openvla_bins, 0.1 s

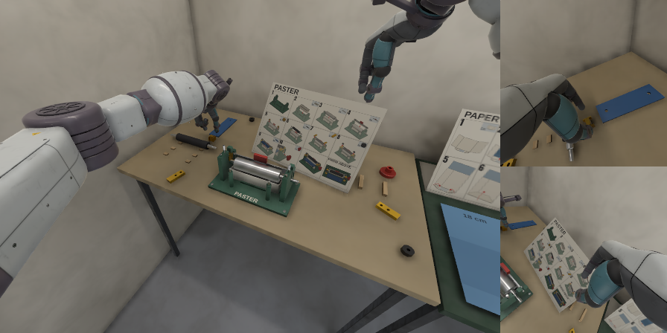R 287 -189 510, 0 76 65, 14 -65 75, 15, tips 21 33 153, 23 83 155, 9 54 93. L -181 -176 944, 18 63 75, 91 19 -38, 24, tips 21 -27 153, 22 -89 155, 8 -54 93. Base. Head 8 41. Camera 1359, 0 -75 -66

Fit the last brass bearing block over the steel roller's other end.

128 128 128 128 128 128 33 128 128 128 128 128 128 128 128 128 128 134 133 128 128 128 52 128 128 128 128 128 128 128 128 128 128 128 128 128 128
